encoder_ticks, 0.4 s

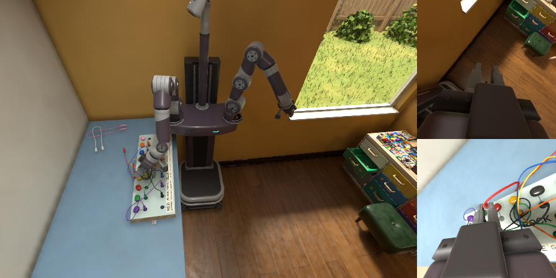R joints 6 16 32 110 92 -39 0, 421 -370 158, 19 -65 -73, -92 13 -36, 11. L joints 62 6 -6 141 114 -35 -66, 112 530 281, -30 55 -78, 87 50 1, 25. Torso joints 665. Base. Camera 1066 -114 1043, -70 11 -70, 10 99 5
2121,2235,2412,3299,3095,1605,2042,11,2748,2121,1976,3653,3340,1650,1297,25,665,0,0,2048

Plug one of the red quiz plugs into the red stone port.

2092,2302,2371,3330,3063,1678,1781,0,2748,2121,1976,3653,3341,1650,1296,25,665,0,0,2048
